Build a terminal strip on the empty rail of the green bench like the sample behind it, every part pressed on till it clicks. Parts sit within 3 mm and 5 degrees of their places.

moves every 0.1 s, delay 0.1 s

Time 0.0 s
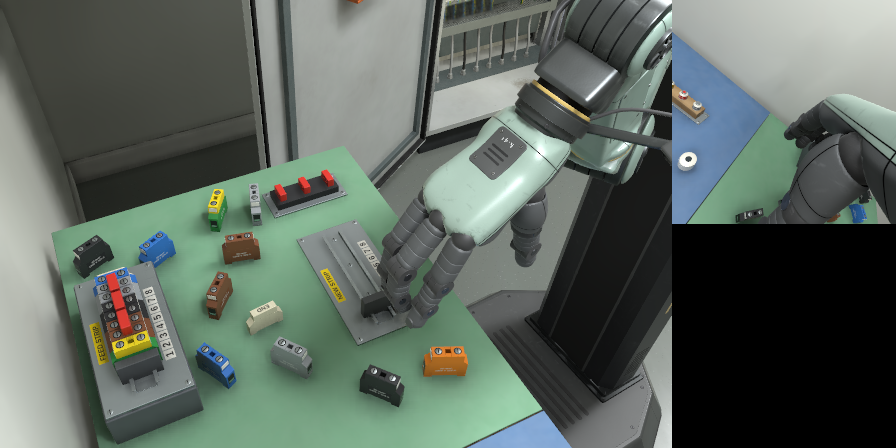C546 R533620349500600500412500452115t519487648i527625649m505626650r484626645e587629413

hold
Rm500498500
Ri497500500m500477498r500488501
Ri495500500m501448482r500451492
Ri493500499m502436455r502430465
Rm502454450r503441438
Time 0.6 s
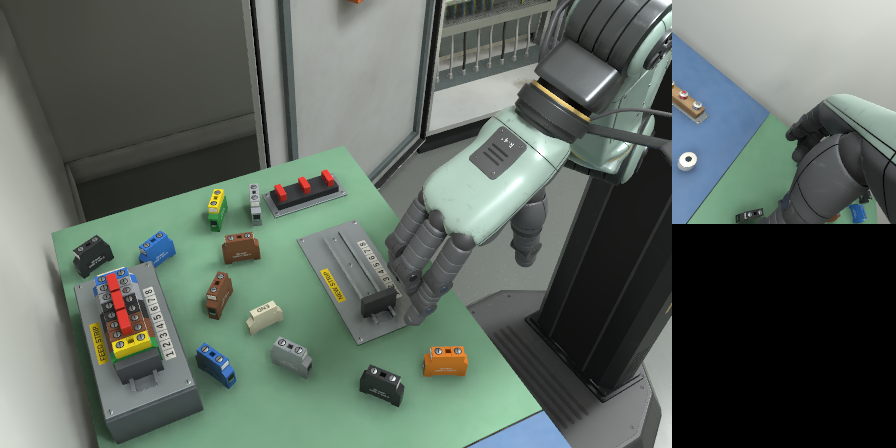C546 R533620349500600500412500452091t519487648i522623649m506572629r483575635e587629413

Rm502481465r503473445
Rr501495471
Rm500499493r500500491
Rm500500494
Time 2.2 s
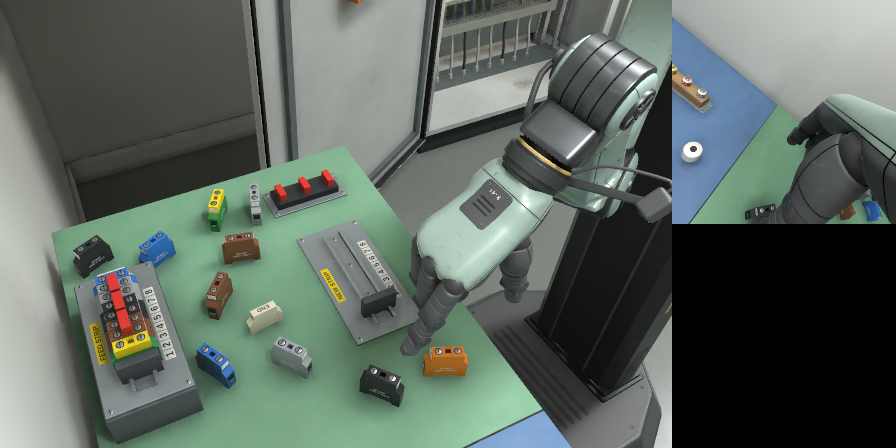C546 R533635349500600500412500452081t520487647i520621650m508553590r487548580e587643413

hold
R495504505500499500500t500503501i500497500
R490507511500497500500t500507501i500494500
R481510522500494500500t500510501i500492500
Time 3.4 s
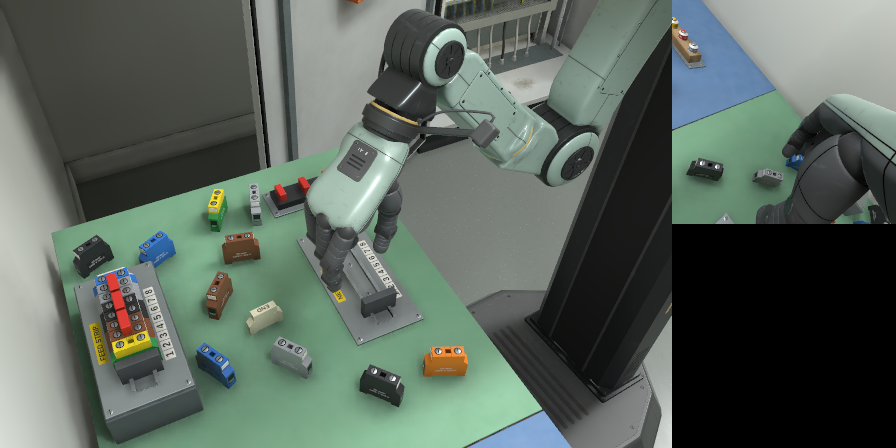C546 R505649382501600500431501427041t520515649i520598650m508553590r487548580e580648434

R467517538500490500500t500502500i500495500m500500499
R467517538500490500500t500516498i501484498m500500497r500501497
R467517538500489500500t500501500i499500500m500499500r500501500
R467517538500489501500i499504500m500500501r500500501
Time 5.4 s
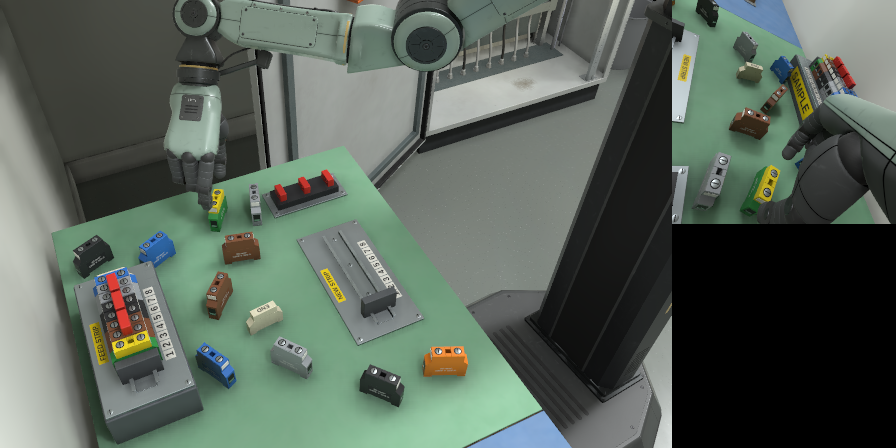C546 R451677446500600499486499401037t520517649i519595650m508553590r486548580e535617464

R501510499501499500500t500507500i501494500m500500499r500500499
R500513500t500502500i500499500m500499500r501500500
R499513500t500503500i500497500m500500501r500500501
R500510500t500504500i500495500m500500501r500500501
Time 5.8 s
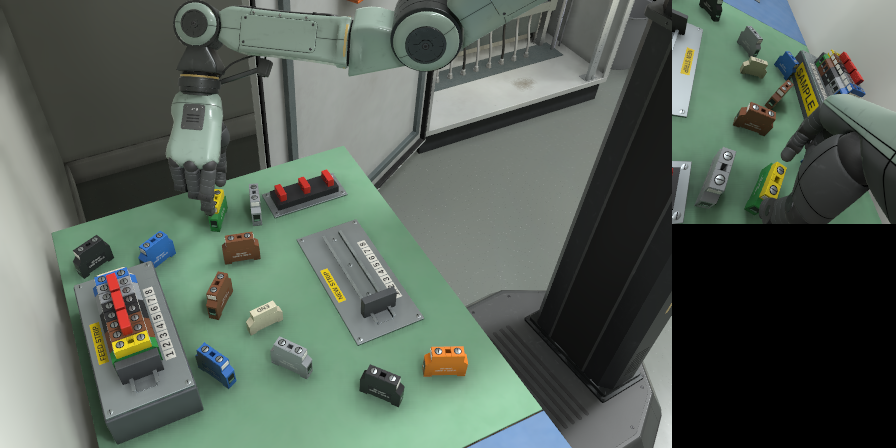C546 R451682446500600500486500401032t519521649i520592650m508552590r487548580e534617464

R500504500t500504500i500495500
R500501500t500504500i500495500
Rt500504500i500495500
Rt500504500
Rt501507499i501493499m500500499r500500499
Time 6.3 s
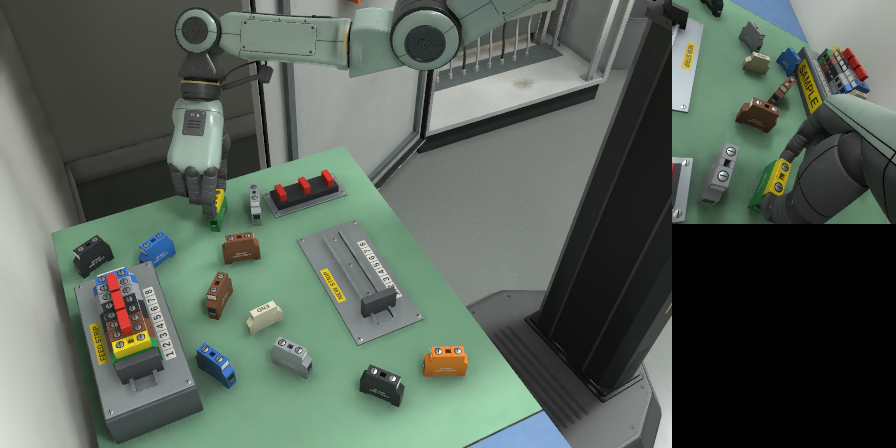C546 R451683446500600500486500401024t520526649i520586650m508552590r487548580e534616464

R500498500t501518496i502483496m500500496r500500496
R500486500t502527492i504474492
R501474499t502525493m500500496r500500496
R507471495501503501500t502526493i504473492m500500496r500500497
R513473491500505500500m500500496r500500497
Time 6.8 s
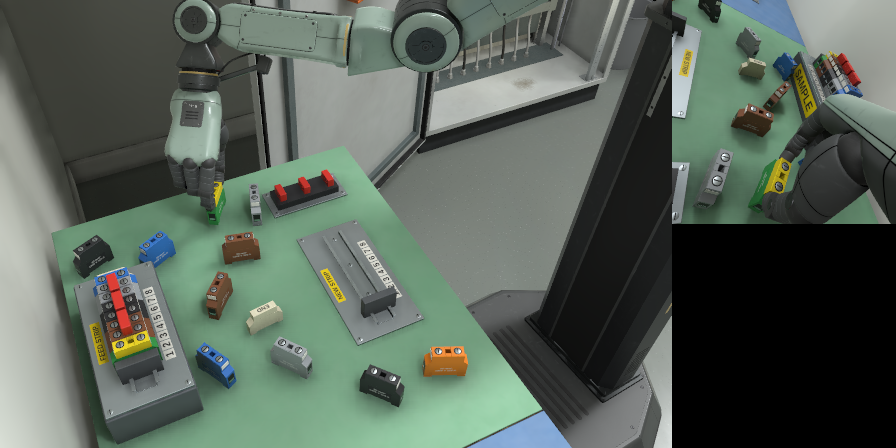C546 R451677446500600500486500401021t520528648i520584650m508552586r487549576e535617464

R516476489500507500500t503527492m500500496r500500497
R519481486500509500500t503526493i504474493m500500496r500501497
R524487482500511499500t502525493i504475493m500500496r500501497
R528489480499512499500
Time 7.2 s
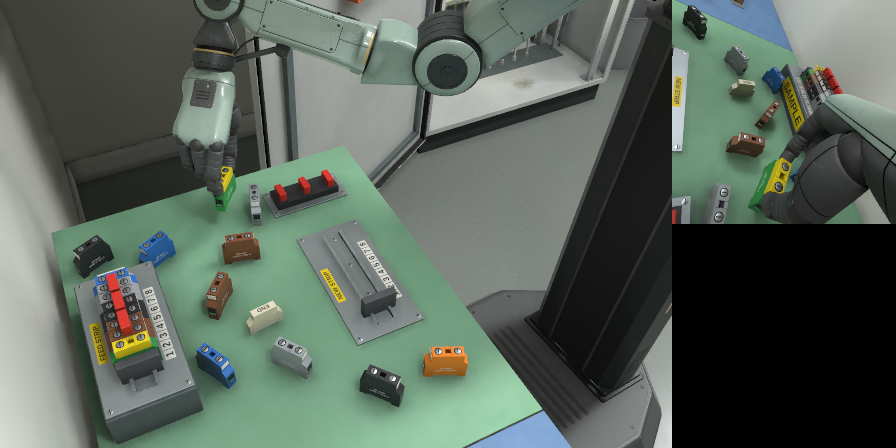C546 R459666440499600501474501404021t520528648i520584650m508553580r487549572e547630459

R531491478499514500500t502524494i503476494m500501497r500501497
R533494476500515500500t502523494i503477494
R535497475500516499500t502522495m500501498r500501498
R537500474499517499500t502521495i503478494r500502499
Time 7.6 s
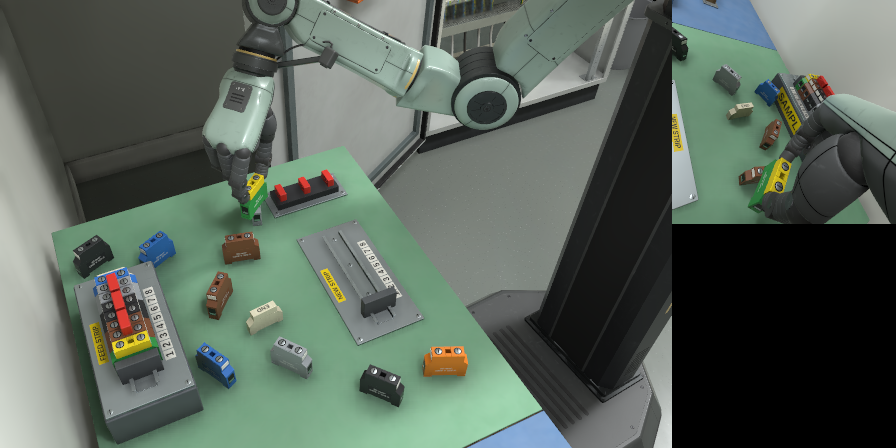C546 R471663431499600501456501410022t520528648i520585650m508553576r487550569e559639455

R538502473499517500500t502520495i503479494
R538503473500517500500i503479495
R538504474500517499500
R538504473500517500500
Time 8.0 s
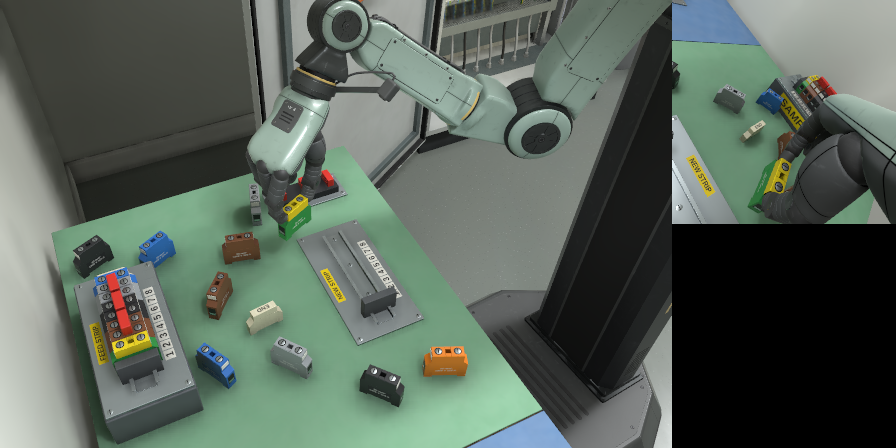C546 R490663418499600501431500428022t520528648i520585650m508554576r487552568e584650449

R537505473500517500500
R537505474499517500500
R534505476499515500500
R530505479500513500500i502480495
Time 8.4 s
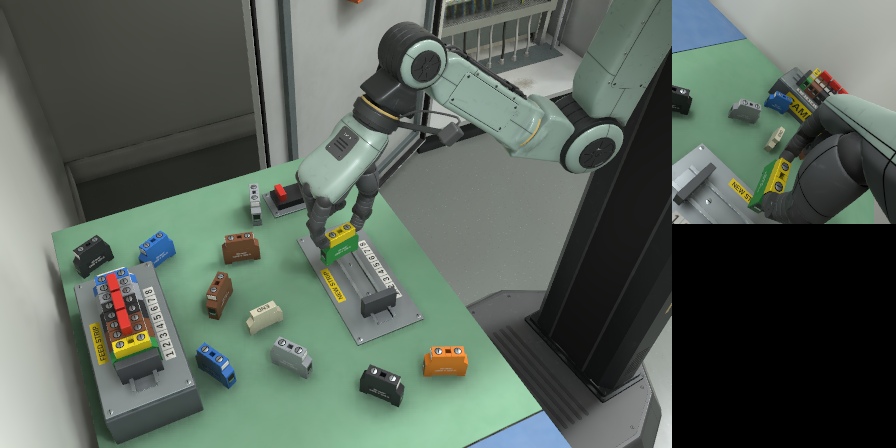C546 R504665407499600501416500446022t520528648i520585650m508554576r487552568e598653447

R521504485500509499500t501519496
R513503491499506499500
R506502496
hold
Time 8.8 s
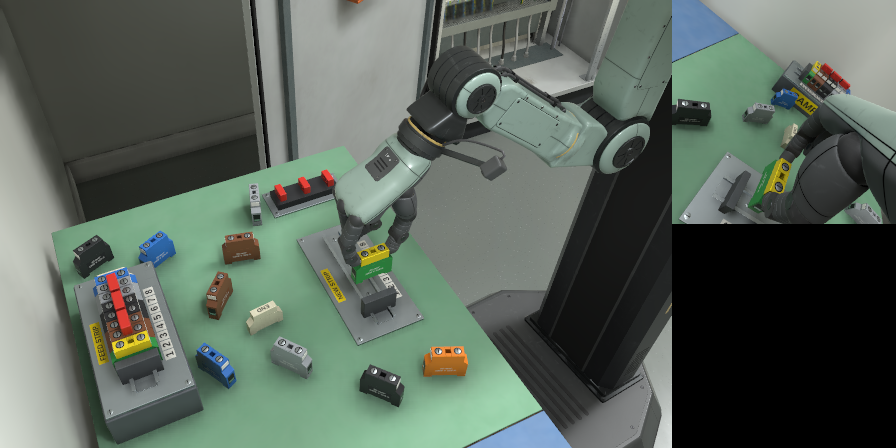C546 R514667400500600500408500460023t520527649i520584650m508554576r487552568e607654449

hold
R497512499502500496500
R495523497503500493500
R495527497503499493500
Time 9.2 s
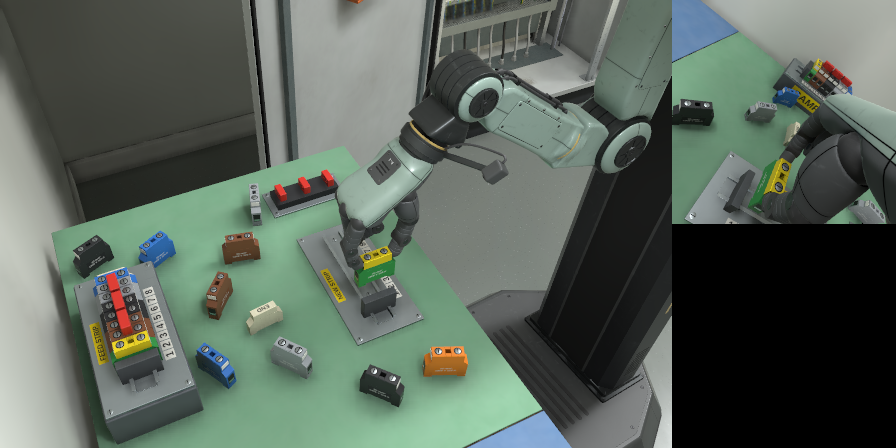C546 R514669400502600501408502460023t519527649i520584650m508554576r487552568e606654448

R497525498502499495500
R499518499501500498500
R500510500
R502504501
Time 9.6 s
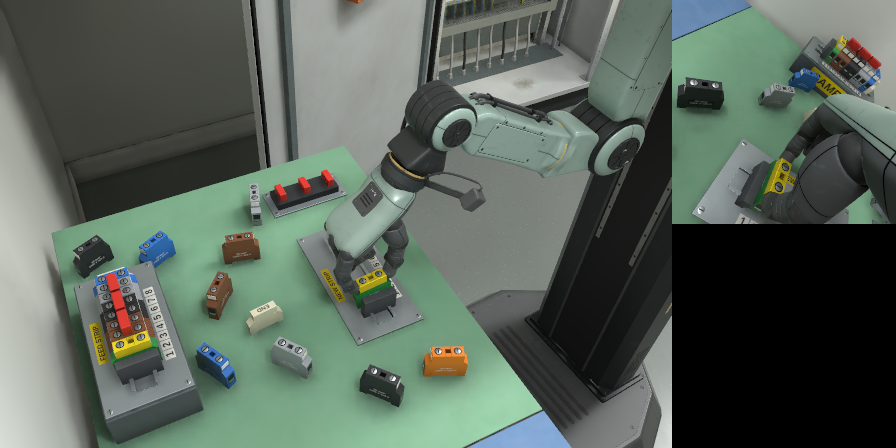C546 R513680399510599505409511459023t519527649i520584650m508554576r487552568e604654447

R504501501
R504500501498500504500
R504502502497500507500
R504504502497500507500t502518496i503482496
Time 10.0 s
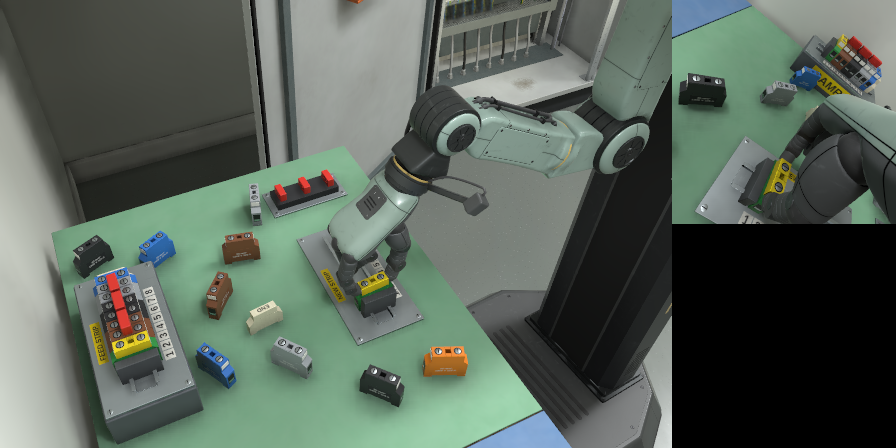C546 R514681399507600504409508459023t519527649i520584650m508554576r487552568e607654449

R503507501498500505500
R502512500499500502500
R501517500t501519496
R500518500t502522495i503479495
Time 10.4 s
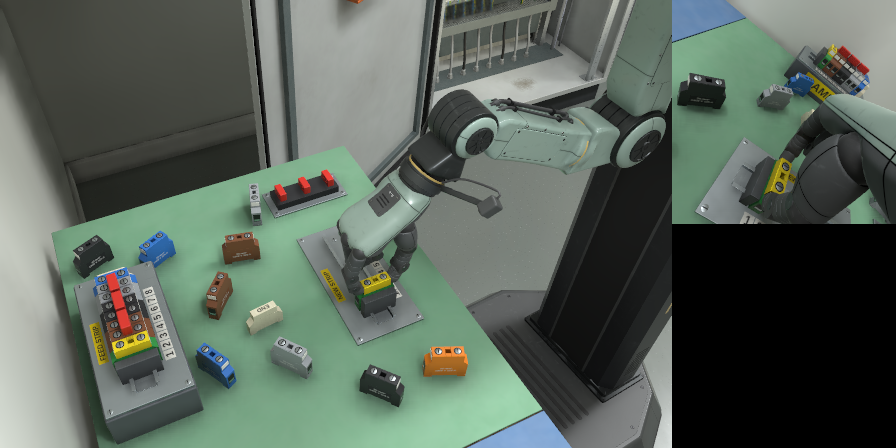C546 R515682400499600500409499460022t519527648i520584650m508554576r487552568e613654452

R500515500t502525494i503476494
R501509500t503528493i504474493
R500503500t503529492i504473492
R500498500i504473492
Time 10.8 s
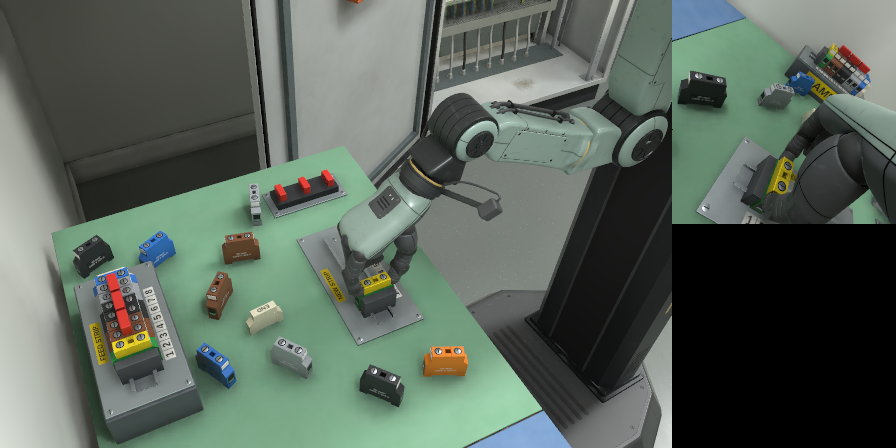C546 R515683400499600500409499460022t519527648i520584650m508554576r487552568e614654452

R500495500t503527493i504475493
R500494500t503526493i504476493
Rt502524494i503478494
Rt502521495i503480495
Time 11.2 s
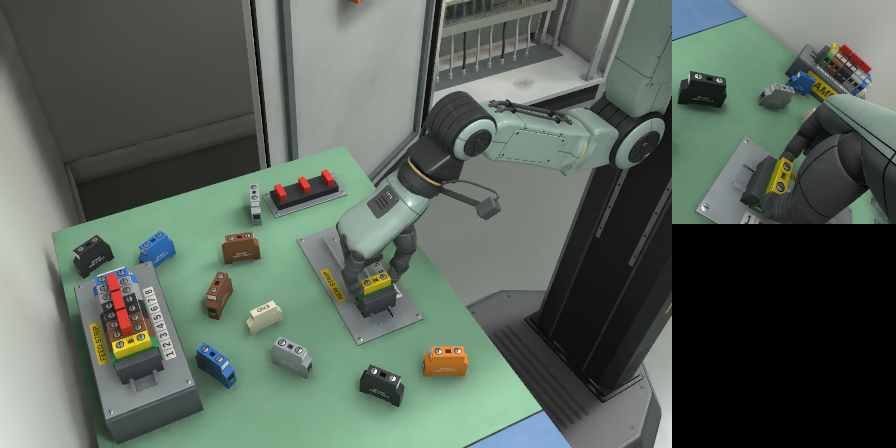C546 R515682400500600500409500459023t519527649i520584650m508554576r487552568e613654452

Rt502520496i503482496
Rt501515497i502487497
R501497500t500505499i500495499
Rt500500499i499500500
R500497500t500499500
R500495500i500500499
R501489500t500499500i500501500
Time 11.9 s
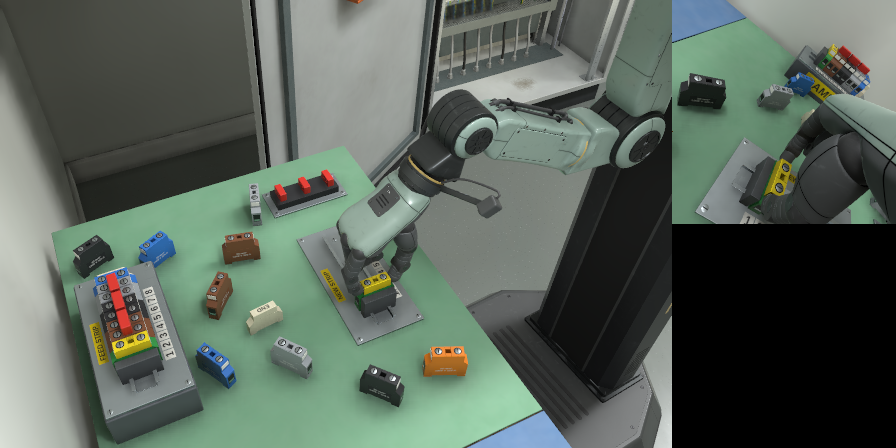C546 R515681400500600500409500459026t519524649i519585650m508554576r487552568e613654452

R499482500t500498500i500503500
R491484500500496500500t500494500i500506500m500499504r500498503
R480489500500491500500t500493500i500508500m500499507r500497507
R468494501500487499500t500495500m500500507r500497508
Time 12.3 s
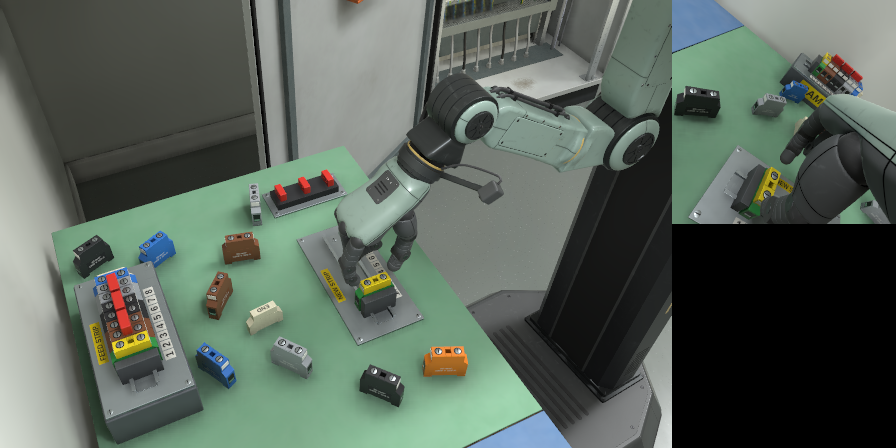C546 R512675400499600500411499455032t519521649i519590650m508553578r487551569e606654449

R459497500500483499500m500500507r500499507
R456500500500481500500m500500507r500499505
R456501500500481500500
R457502500500482500500m500500503r500500502
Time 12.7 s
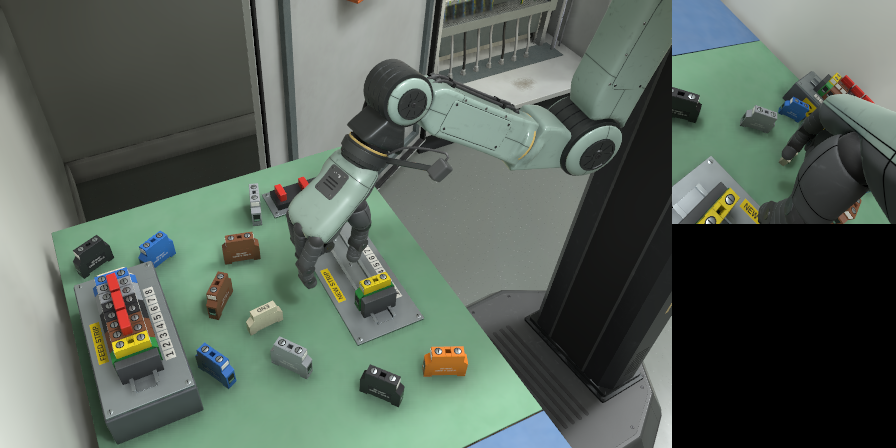C546 R494674400500600500425501433037t519517649i519594650m508553587r487548578e586651444

R457502501500482500500t500501500
R457503501500482500500
R458504500500482501500
R461504500500483501500
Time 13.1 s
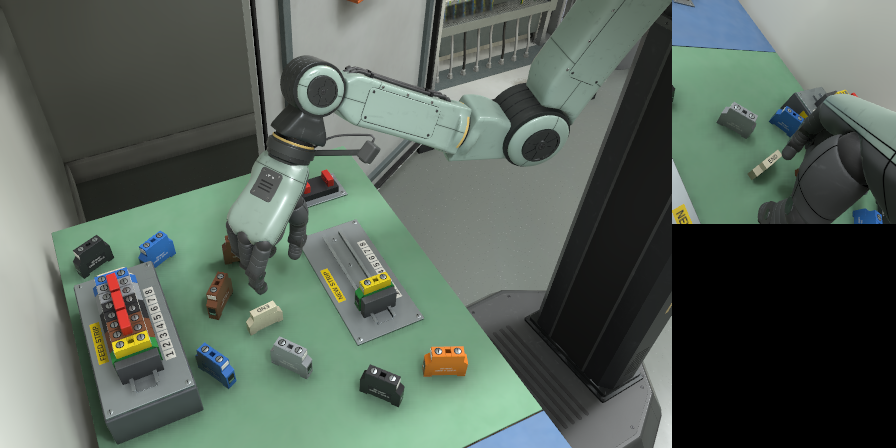C546 R477675400501600501444501417037t519517649i519594650m508553589r487549580e569644443

R465503500500485501500
R469502500500487501500
R475502500500490500500
R483502500499493500500
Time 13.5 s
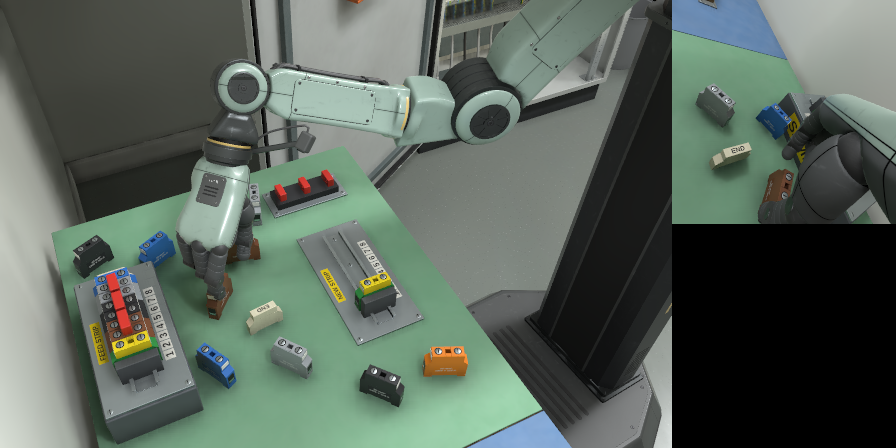C546 R461676400501600501466501406037t519518649i519594650m508553589r487549580e550633442

R493501500
R499500500500499501500
hold
hold
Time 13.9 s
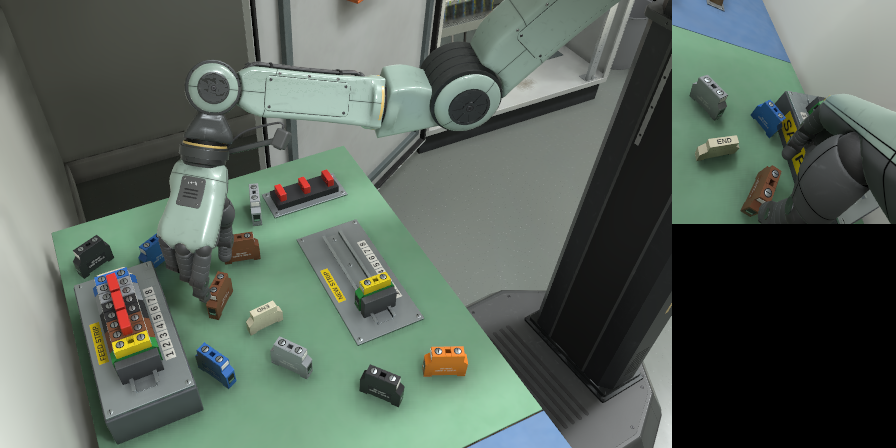C546 R457677400501600500472501404037t519518649i519594650m508553589r487549580e545628442

R500505501t500501500i500499500
R499509501t501506499i501494499m500500499r500500499
R500512501500500501500t500501500i500499500m500500501r500499500
R500513500t500503500i500497500r500500501
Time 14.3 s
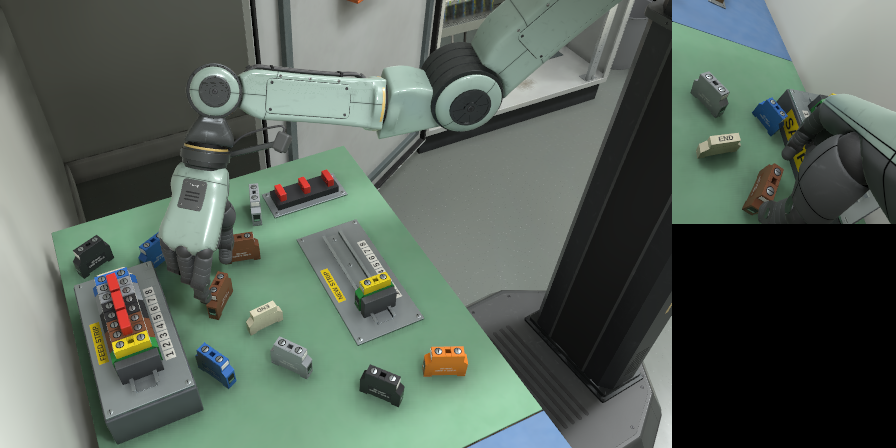C546 R457679401500600500472501404034t519519649i520593650m508553589r487549579e545628442

R501510500t500505500i500496500m500500501r500500501
R500504500t500505500
R500502500t500504500i500496500
Rt500503500i500497500
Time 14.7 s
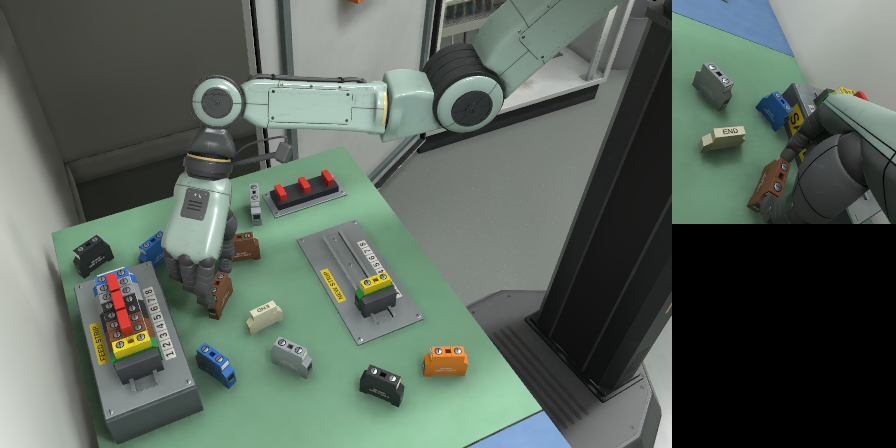C546 R457683401499600500472500404027t520524649i520588650m508553590r487548580e545629443

Rt500504500i500496500
Rt500504499m500500499r500500499
R500498500t501514497i502486497m500500497r500500497
R500490500t502524494i503476494m500499496r500500496
R501481500500501500500t502526493i504474493m500500496r500500496
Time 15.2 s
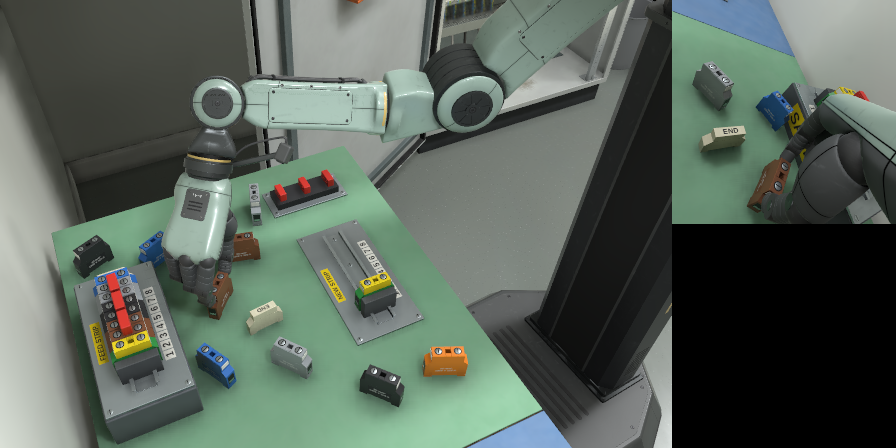C546 R457682401499600501472500404022t520528648i520585650m508553588r487548578e545629443

R509475500500505500500t502527492i504473492m500500496r500500496
R519474501500508500500t502528492m500500496r500500497
R527479502500511500500m500500496r500500497
R530485502500513499500m500500496r500501497
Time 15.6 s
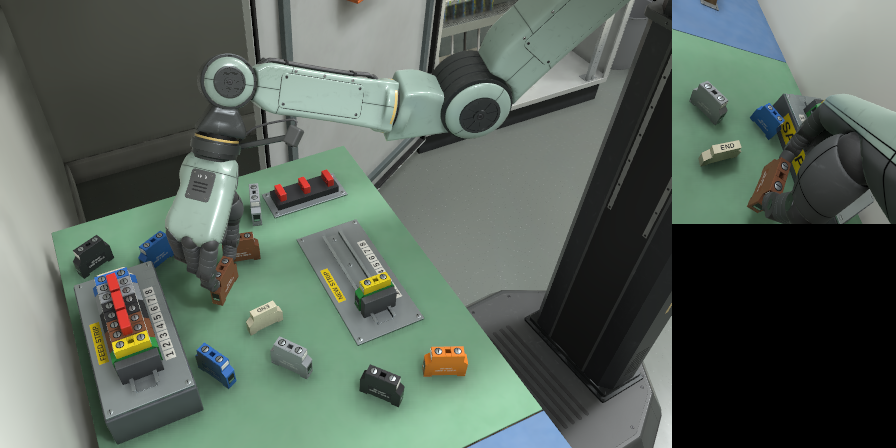C546 R460673401499600501466500406021t519528648i520585650m508552583r487549574e550633443

R533490502500514499500
R537492502500516500500t503527493m500500496r500501497
R540494502500518500500
R542495503500518499500m500501497r500501498
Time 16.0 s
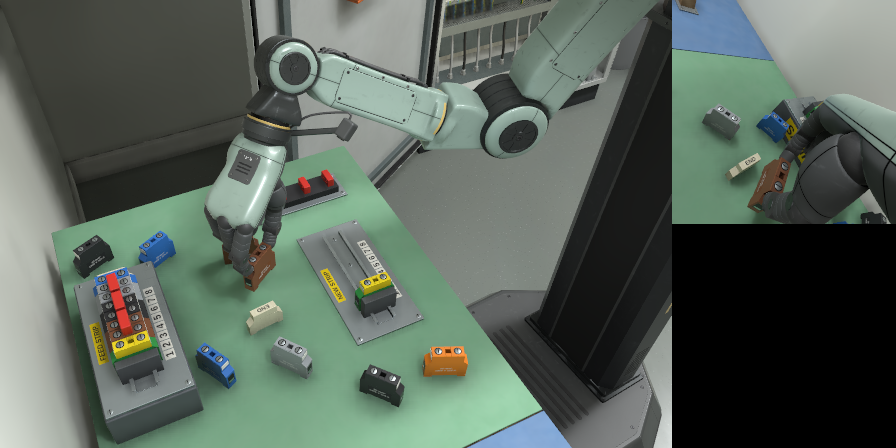C546 R475668402499600500446500416021t519528648i520585650m508552579r487550570e566643444

R543497503500518499500t503526493i503475493r500501498
R543499503500519499500
R542500503501519499500
R542501503501518500500t503524494i504476494m500501500r500501500
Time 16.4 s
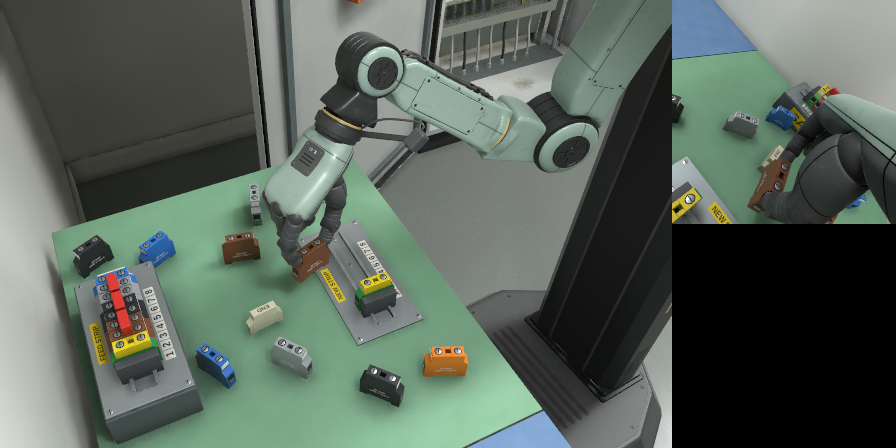C546 R496666403499600500422500438022t520528648i520585650m508553576r487551568e592652446

R540502503500517500500
R531502502500513499500i503477494
R519501501500508499500t502523494
R508501500500504500500t501522494i503478494
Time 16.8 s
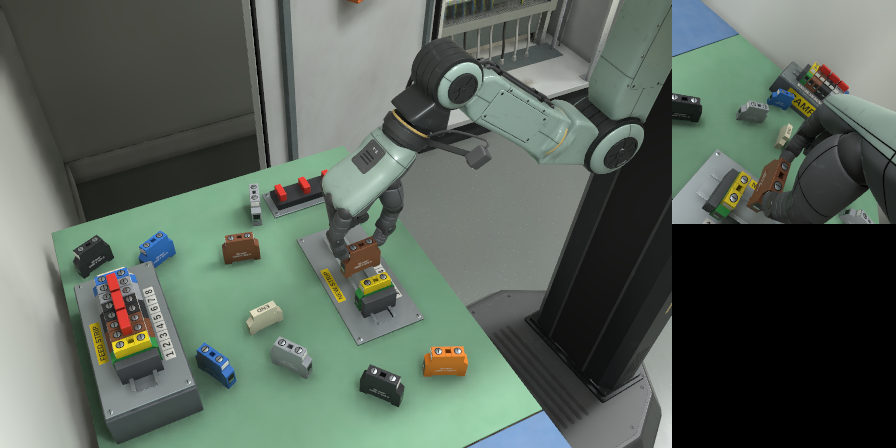C546 R511667404499600501410499456022t520528648i520585650m508554576r487552568e604654448

Rt501522495i503479495
hold
Ri504478494
R499503500501499498500i503478494
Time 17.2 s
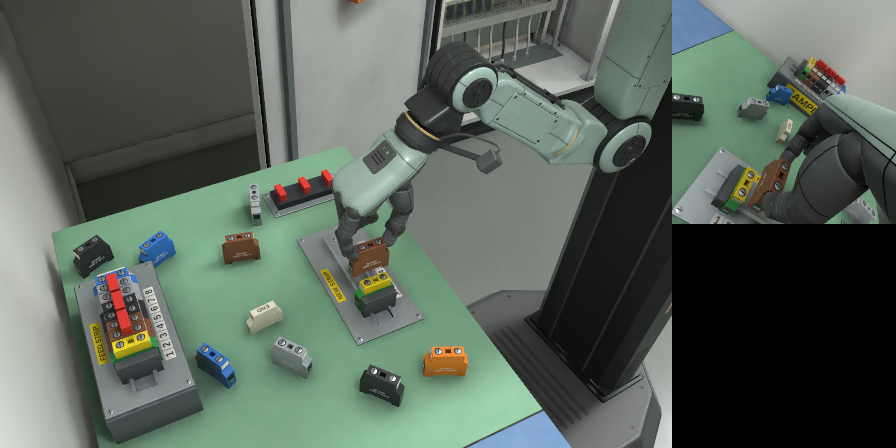C546 R513667404499600501409499459022t519528648i520585650m508554576r487552568e607654449

R497514498502499495500
R495524497502499493500
R496526497502499494500
R498523498502500496500
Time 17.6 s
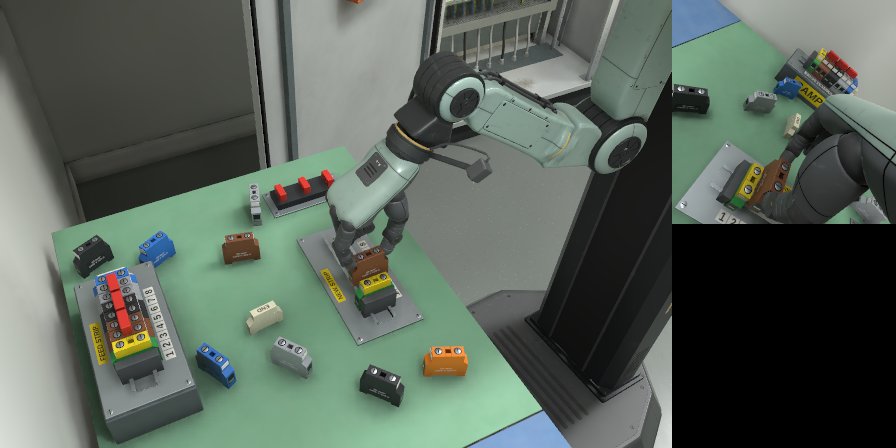C546 R512673404506600503409506458022t519528649i520585650m508554576r487552568e604654448

R500516499
R501509500
R502504501
R503502502499500501500
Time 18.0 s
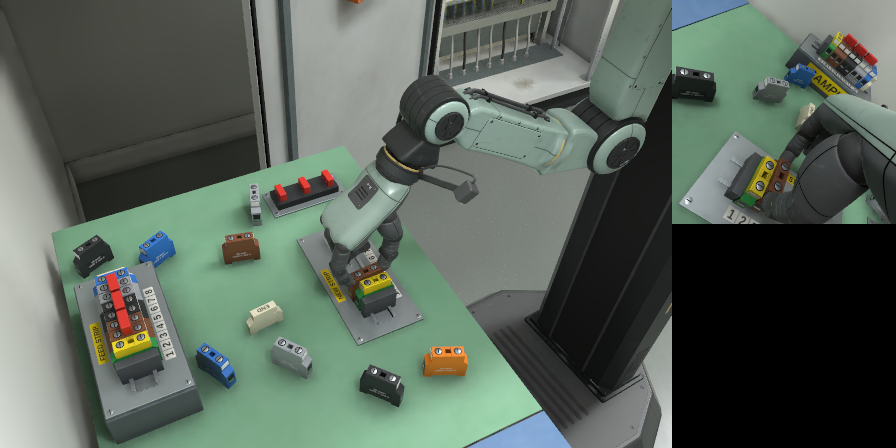C546 R512681403509599505410510458022t519528649i520585650m508554576r487552568e605654448

R504501502498500504500
R505502502497500507500
R504504501497500507500
R503507501498500504500
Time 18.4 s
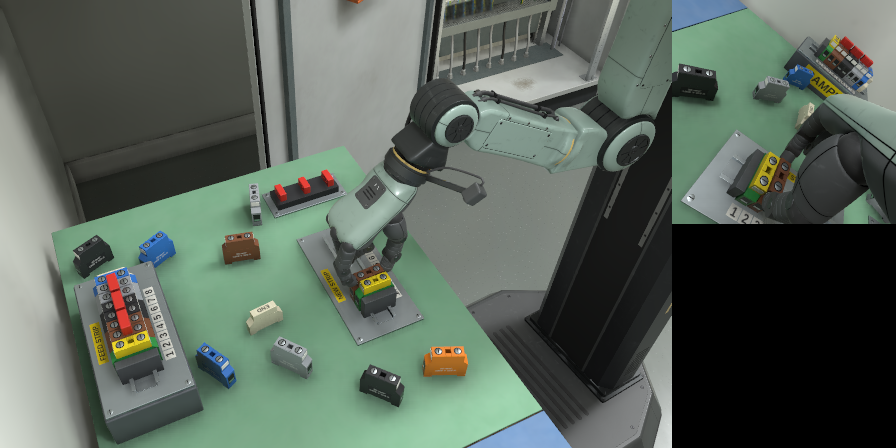C546 R513681404503600502409504458022t519528649i520585650m508554576r487552568e610654450

R501512500
R500516500
R500518500t503524494i504477494
R501515500501500499500t503528492i504474493
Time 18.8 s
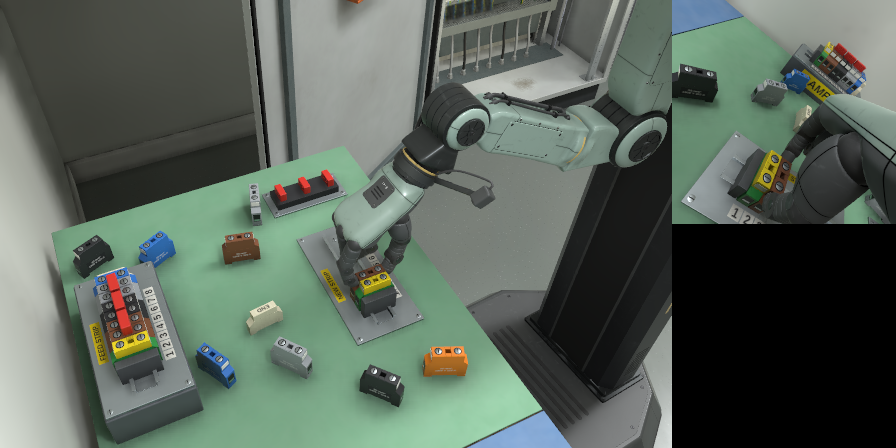C546 R513682404499600500409499458022t519527648i520584649m508554576r487552568e614654452

R501509500t504532491i505471492
R501503500t504534489i505469490
R501499500t504533490
R501496500t503532491i504470491
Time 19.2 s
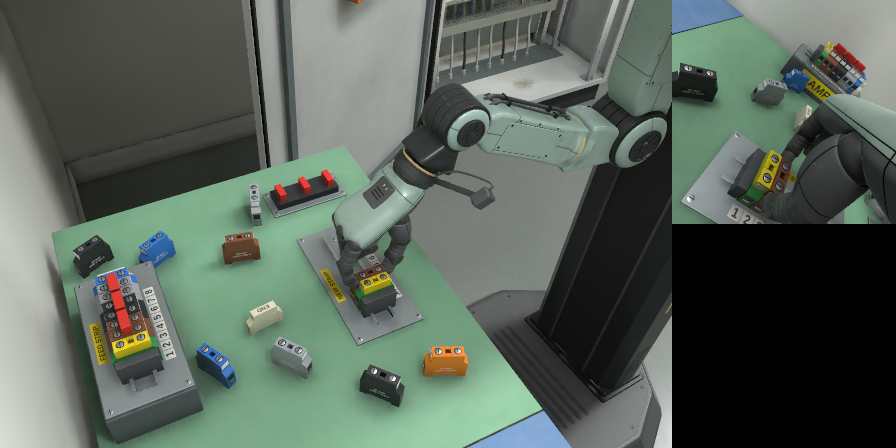C546 R513682404499600500409499458022t519528648i520584649m508554576r487552568e614654452

Rt503530491i504472491
Rt503527493i504474493
Rt502523494i503478494
R500497500t502520495i503481495
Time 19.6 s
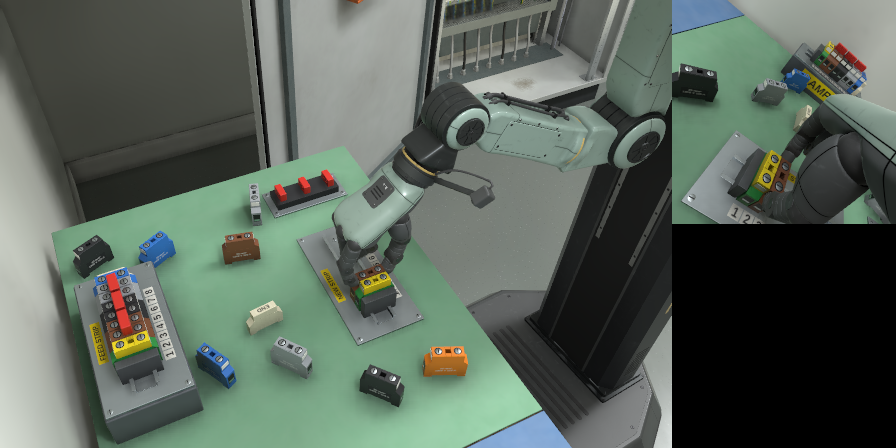C546 R513682404499600500409499458022t519528649i520585650m508554576r487552568e614654452

Rt501513497i502487497
R500498500t500503500i500497500
R500499500t500500499i500501500
R500498500t500500499
R500494500
R500487500t500499500i500501500
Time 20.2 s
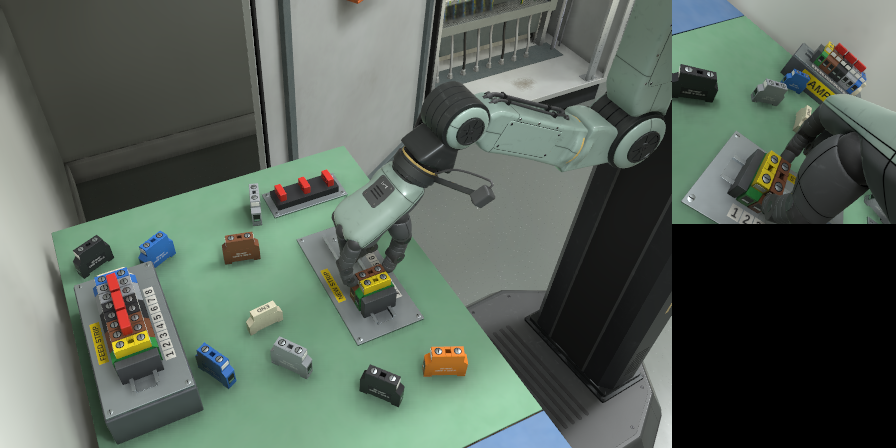C546 R513681404499600500409500458025t519526648i520587650m508554576r487552568e613654452

R498482501t500497501i500503500
R489485505500502500500t501492500i500507500m500499505r500498504
R477491509500503500500t501492500i500508500m500498509r500497507
R464496514500504499500i500505500m500498509r500497508
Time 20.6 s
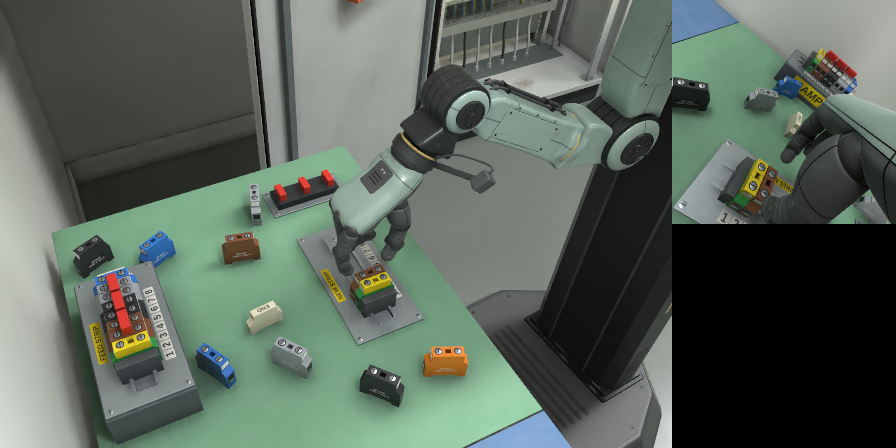C546 R510674405499600500409499460033t519521649i520591650m508553579r487550570e607654449

R456498516500506499500t500498500m500500507r500499507
R453500517500507500500m500500505r500500505
R454502518501506501500
R454503518501506501500
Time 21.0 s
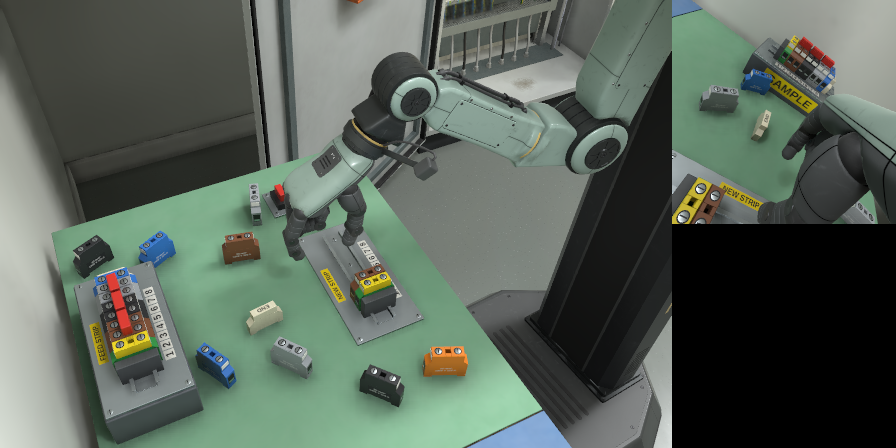C546 R491674412501600500405500468037t519517648i520595650m508552588r487548579e591652446

R454504518500506500500m500500501r500500501
R454504518500507500500t500501500
R457505517500506501500
R467504512501504501500
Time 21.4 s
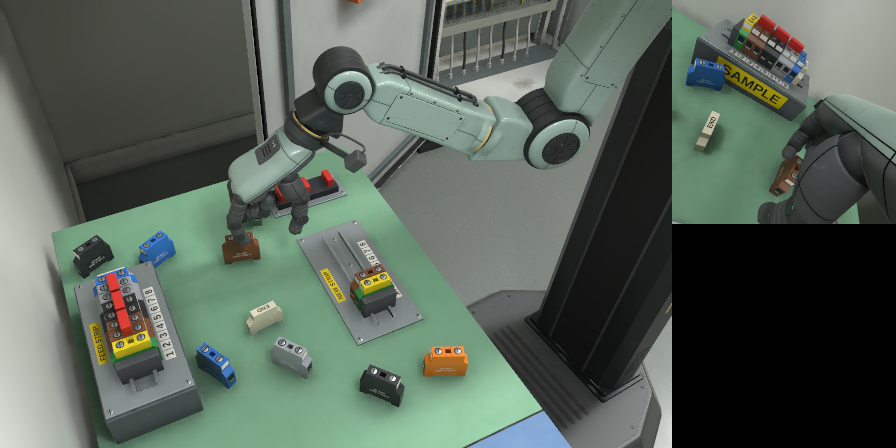C546 R470676421502600500403501477037t519517648i520595650m508552589r487548580e576647446

R480503508501503501500
R491501503
hold
hold
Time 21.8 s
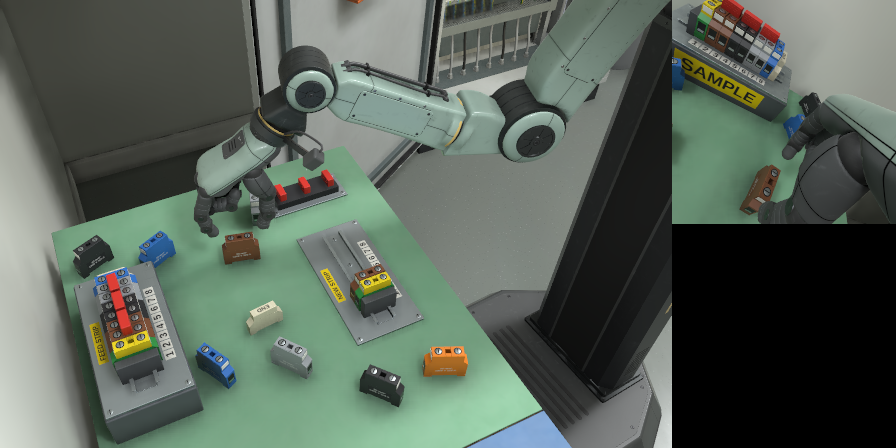C546 R463677424501600500402501480037t519518648i520595650m508552589r487548580e572646446

hold
R501505500
R501510500500501501500t500505500i500495500m500500499r500500499
R501514499t500501500i500499500m500501500r499500500
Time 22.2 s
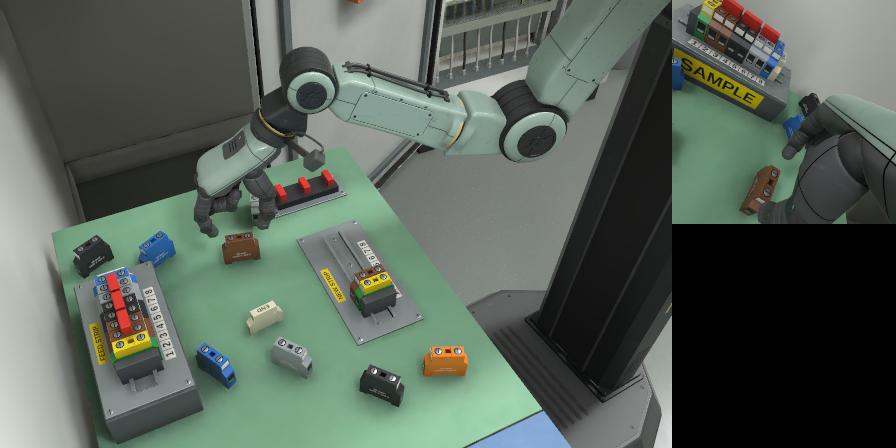C546 R463678424500600501402501480036t519518648i520595650m508552589r487548580e573646446

R500514499t500504500i500496500r499500500
R500509500t500505500i500495500m500500501r500500501
R500504500t500509500i500495500r501500500
R500501500t500503500i500495500
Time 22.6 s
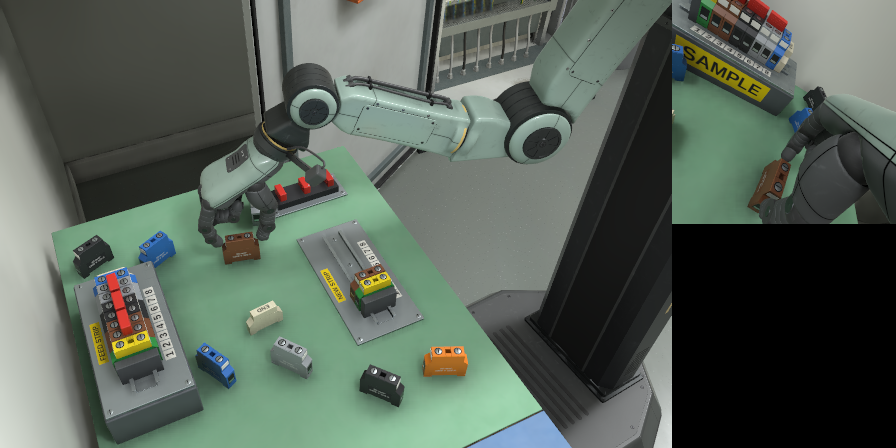C546 R463683424500600501402500481028t519523648i520589650m508553590r486548580e574647446

Rt500503500i500496500
Rt500500499i500499500
Rt501511498i502489498m500500498r500500498
R500498500t502522495i503479495m500499496r500500496
R500490500t502527493i504474493
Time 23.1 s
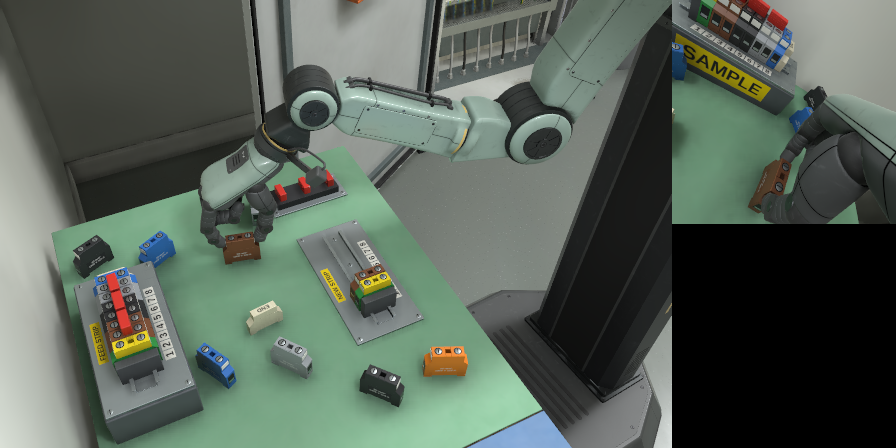C546 R463683424500600501402500481023t520527648i520586650m508552589r487548579e574647446

R501480500m500500496r500500496
R509475497500498500500t502527493i503473492m500500496r500500497
R520474494500497500500i503473492m500500496r500500497
R532478490500496500500m500500496r500500497
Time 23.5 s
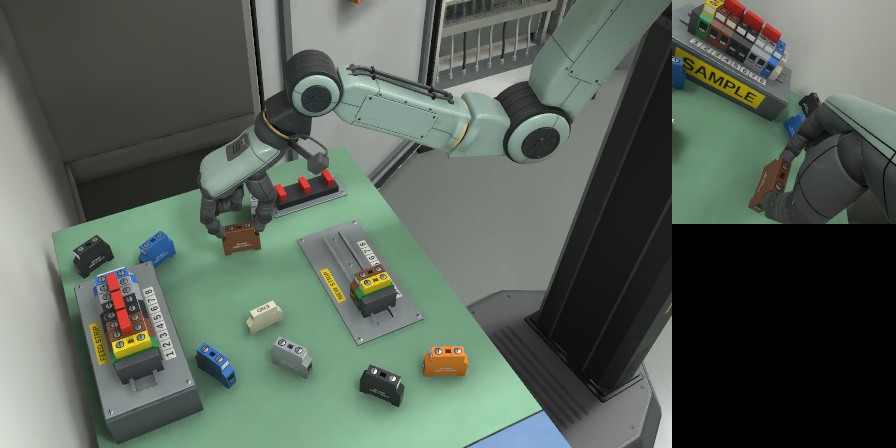C546 R465676423500600501402500480021t519528648i520585650m508552584r487549574e574647446

R541483487500495499500
R545489486500494499500t503526493i504474493m500500496r500501497
R545493485500494499500
R544496486500494499500
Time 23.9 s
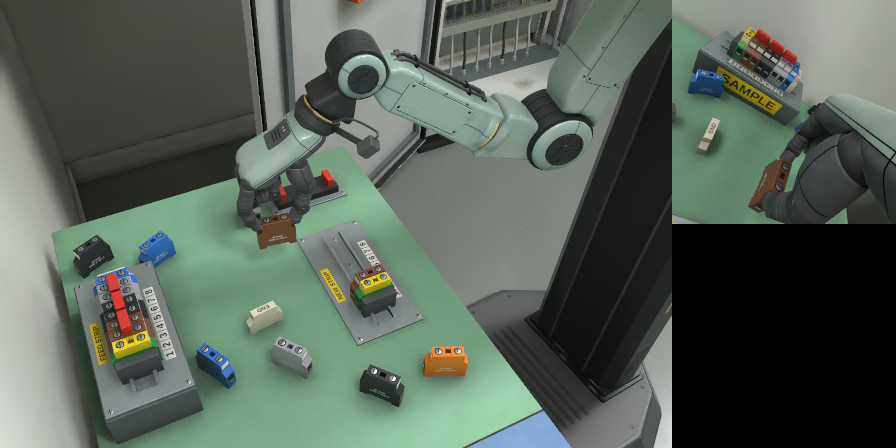C546 R483668417499600501404499472021t520528648i520585650m508552579r487549570e588651446

R544498486500494499500t502525493m500501498r499501498
R545499486500494499500
R544500486500494499500
R535501489500495499500i504475493m500501499r500502499
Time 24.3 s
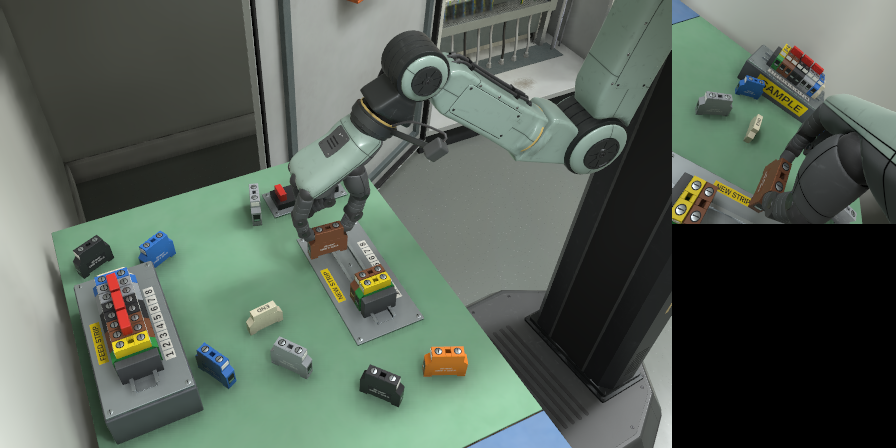C546 R503667411499600501407499463021t520528648i520585650m508553576r486550568e602654448

R523502493499497499500
R511501497499498499500
R503501499
hold
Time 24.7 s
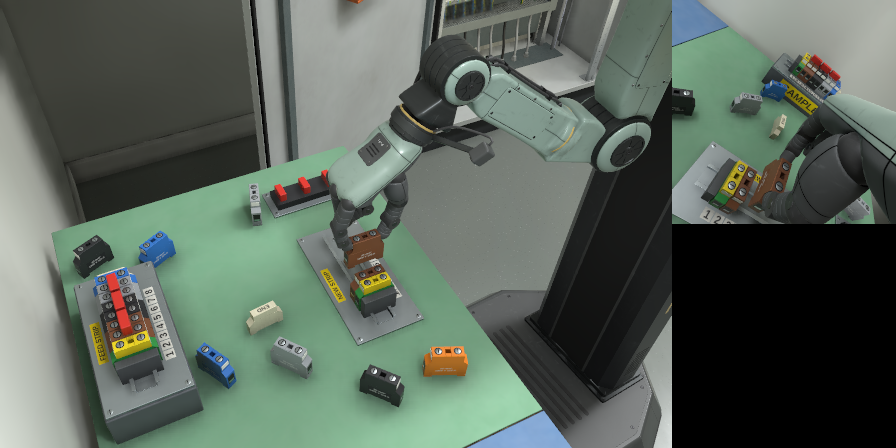C546 R511667408499600501409499460022t520528648i520585650m508554576r486552567e607654449

hold
R498511498502500496500
R495523496503500492500
R495527496503500493500
